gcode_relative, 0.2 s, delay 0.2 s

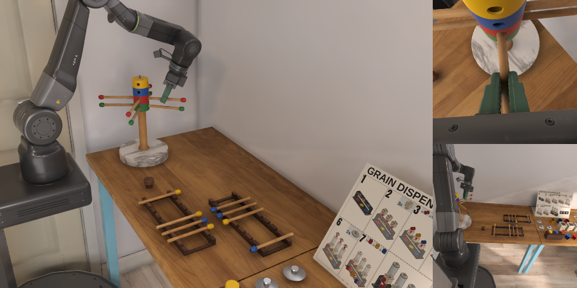R 515 54 246, -33 24 -91, 60 80 0, 9. Camera -113 -1326 800, 48 76 -44, 85 -52 2

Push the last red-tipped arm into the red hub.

G91 G1 X-3.0 Y2.3 Z-0.6 A0.0 B0.0 C0.0 S0.0
